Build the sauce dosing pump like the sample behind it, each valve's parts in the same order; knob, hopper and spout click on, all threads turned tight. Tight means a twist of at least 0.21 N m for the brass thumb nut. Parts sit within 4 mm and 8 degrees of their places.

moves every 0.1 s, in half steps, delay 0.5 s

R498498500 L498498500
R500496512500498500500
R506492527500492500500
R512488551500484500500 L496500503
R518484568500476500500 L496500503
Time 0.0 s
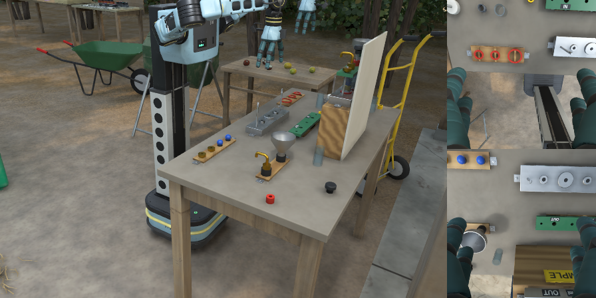C527 R546576594500600500552500585112t519434631i519566631m481566631r481434631e470533585 L597559686500600500448500415112t519566631i519434631m481434631r481566631e556519750

R520482576500474500500
R518484570500476498500
R516486556500480498500
R510490541500486500500e521490522
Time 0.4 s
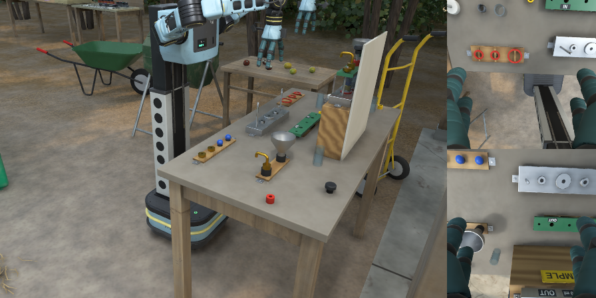C527 R547575597500600500550500587112t519434631i519566631m481566631r481434631e471533586 L597559686500600500448500415112t519566631i519434631m481434631r481566631e556519750

R506494527502492500500
R501496516
hold
hold
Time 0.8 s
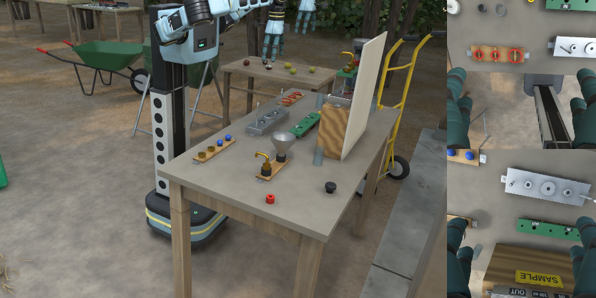C527 R550572609500600500537500593112t519434631i519566631m481566631r481434631e476532590 L597559686500600500448500415112t519566631i519434631m481434631r481566631e556519750

hold
R498498500
Lt500499500i500501500m500501500r500499500
L497506505t500488500i500512500m500512500r500488500
